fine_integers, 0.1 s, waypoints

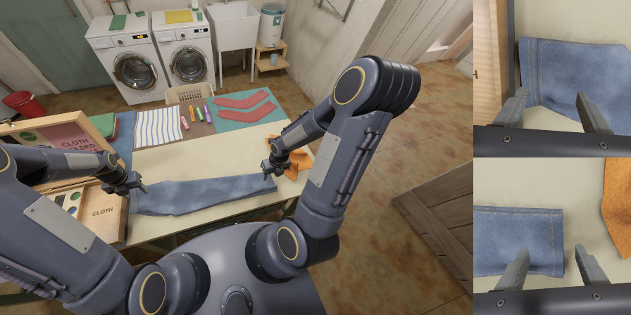R 347 -272 875, 0 2 -100, 1 -100 -2, 58. L 413 296 907, 0 0 -100, 1 -100 0, 62. Base. Head -16 56. Camera 41 -20 1556, 54 -16 -83, -28 -96 0
34680,-27232,87454,-31265,-99,27,5769,41266,29623,90723,31385,108,-72,6196,0,0,0,-2824,9709

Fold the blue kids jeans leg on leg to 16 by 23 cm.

35055,-26652,85339,-30992,-106,8,5769,41192,29604,90726,31385,227,-81,6195,23,-19,2,-2824,9709
